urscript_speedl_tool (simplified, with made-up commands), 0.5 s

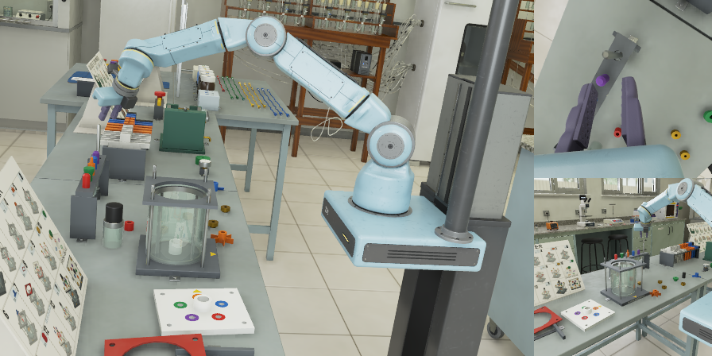R -373 391 1685, -38 86 33, 65 -1 76, 27. Base. Camera 1421, 4 29 96, 99 -12 0

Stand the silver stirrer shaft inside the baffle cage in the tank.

speedl(in_tool([-0.023, -0.016, 0.136, 0.01, 0.00, 0.01]), a=5)
rq_move(158)
set_base([0.000, 0.000, 0.000])
